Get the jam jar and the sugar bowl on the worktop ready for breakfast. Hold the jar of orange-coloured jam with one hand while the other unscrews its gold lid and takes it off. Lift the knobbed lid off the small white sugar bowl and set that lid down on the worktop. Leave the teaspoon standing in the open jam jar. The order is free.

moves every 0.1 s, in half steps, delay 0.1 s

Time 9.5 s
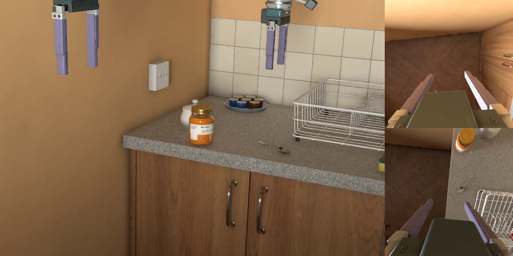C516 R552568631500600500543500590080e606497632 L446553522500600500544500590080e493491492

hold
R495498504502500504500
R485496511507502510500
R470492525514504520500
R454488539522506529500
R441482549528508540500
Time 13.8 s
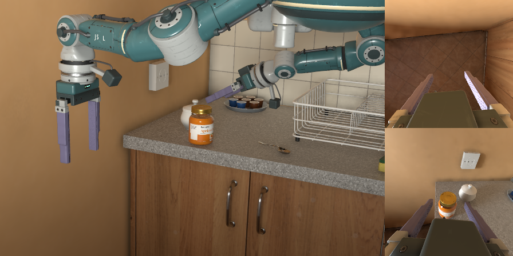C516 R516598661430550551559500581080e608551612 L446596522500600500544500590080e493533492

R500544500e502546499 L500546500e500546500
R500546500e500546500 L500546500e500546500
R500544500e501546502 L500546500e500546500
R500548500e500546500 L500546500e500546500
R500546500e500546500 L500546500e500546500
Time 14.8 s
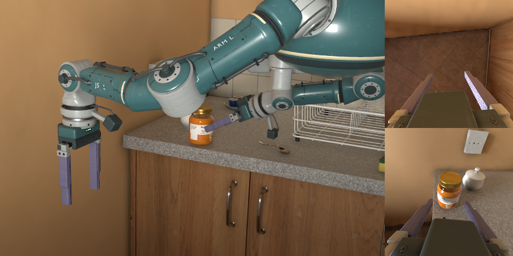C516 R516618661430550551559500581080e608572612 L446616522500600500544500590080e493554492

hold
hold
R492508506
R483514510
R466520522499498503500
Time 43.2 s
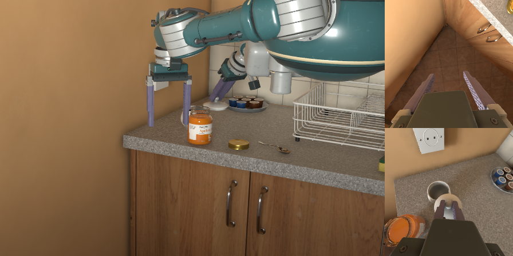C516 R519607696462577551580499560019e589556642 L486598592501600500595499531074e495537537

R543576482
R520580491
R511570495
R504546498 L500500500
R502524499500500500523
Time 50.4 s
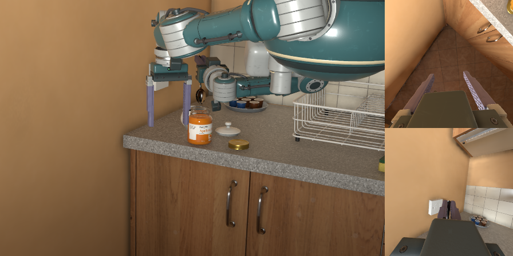C516 R504571675474484595596500526008e574571625 L486598592500600500595500531074e495537537

R502510499
R503520496
R504542494
R503558492
R504576489
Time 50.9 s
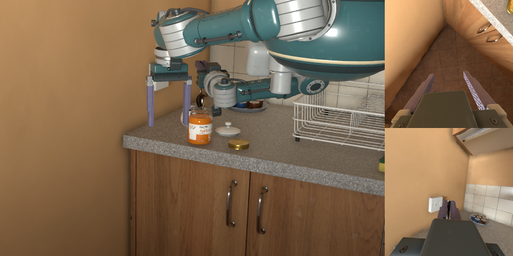C516 R504576674474484595596500526008e574572624 L485598592500600500595500531074e495537537

R503584488
R504584489
R502574490
R501556493
R502538495
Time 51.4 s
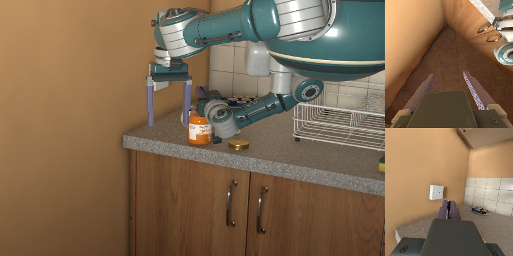C516 R505595672474484595596500526008e568574616 L486598592500600500595500531074e495537537

R501522497
R501514497
hold
hold
R500502500
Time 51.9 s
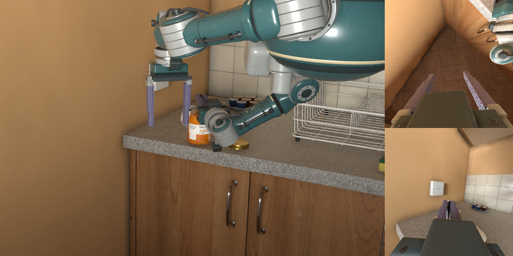C516 R505599671474484595596500526008e565575613 L486598592500600500595500530074e495537537

hold
hold
hold
R500502500500500500526
hold
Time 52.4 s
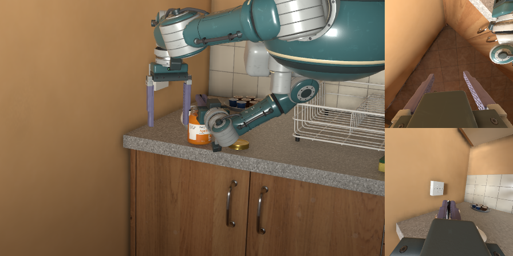C516 R505599671474484595596500526008e565575613 L485598592500600500595500531074e495537537

hold
hold
hold
hold
R502498495
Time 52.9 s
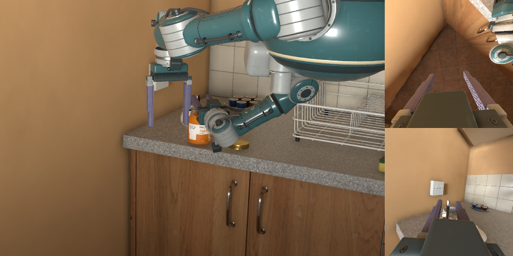C516 R505599671474484595596500526034e565575613 L485598592500600500595500531074e495537537

R505500487
R509496472
R513488452
R517474437e538510500
R519464432
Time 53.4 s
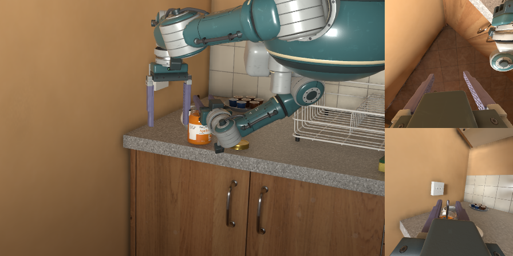C516 R507598665474485595596500527034e568576612 L485598592500600500595500531074e495537537

R518460439
R513466452
R507478472
hold
R501496497
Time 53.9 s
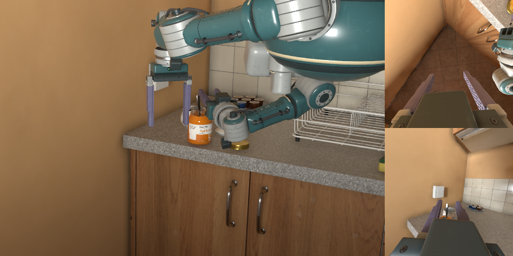C516 R510590653474485595596500527034e575578612 L486598592500600500595499531074e495537537

hold
R500500500500500500500
hold
hold
hold
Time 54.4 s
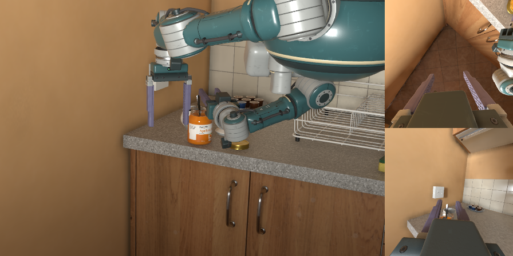C516 R510590653474485595596500526034e575578611 L485598592500600500595500531074e495537537

hold
hold
hold
hold
hold
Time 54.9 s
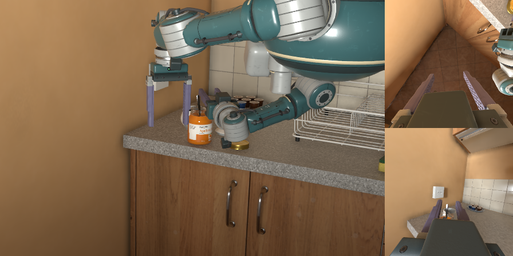C516 R510590653474485595596500526034e575578611 L485598592500600500595500531074e495537537

hold
hold
hold
hold
hold
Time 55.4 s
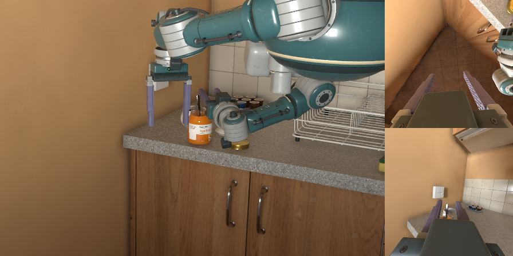C516 R510590653474485595596500526034e575578611 L485598592500600500595500531074e495537537

done
